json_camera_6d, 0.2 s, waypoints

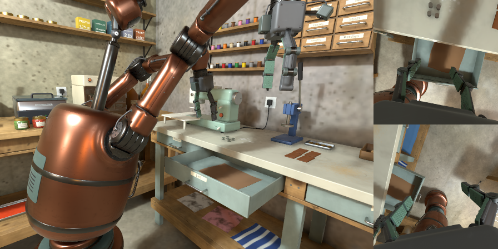R 216 -86 503, -3 98 21, -12 20 -97, 138. L 90 -44 957, 16 92 36, 62 19 -76, 90. Camera 1200, 4 -98 -20
{"right": {"position": [0.216, -0.086, 0.503], "rotation": [0.992, 0.056, -0.109, -0.119, 0.205, -0.972], "gripper": 0.138}, "left": {"position": [0.090, -0.044, 0.957], "rotation": [0.769, -0.344, 0.540, 0.619, 0.187, -0.763], "gripper": 0.090}}

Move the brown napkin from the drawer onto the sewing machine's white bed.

{"right": {"position": [0.206, -0.084, 0.493], "rotation": [0.994, 0.056, -0.099, -0.108, 0.194, -0.975], "gripper": 0.138}, "left": {"position": [0.095, -0.036, 0.948], "rotation": [0.765, -0.345, 0.544, 0.623, 0.179, -0.762], "gripper": 0.085}}
